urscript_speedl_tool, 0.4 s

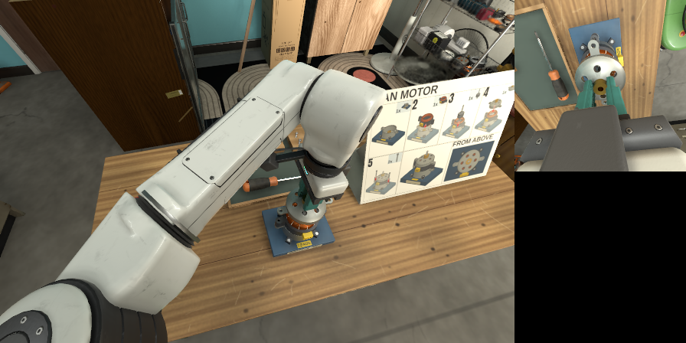R 103 405 211, 0 100 0, 23 0 -97, 21. Base. Head -12 56. Camera 577, 0 83 56, 100 0 0

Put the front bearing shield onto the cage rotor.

speedl(in_tool([0.000, 0.000, 0.023, 0.00, 0.00, 0.00]), a=5)
rq_move(254)
set_base([0.000, 0.000, 0.000])
set_head([0.00, 0.00])
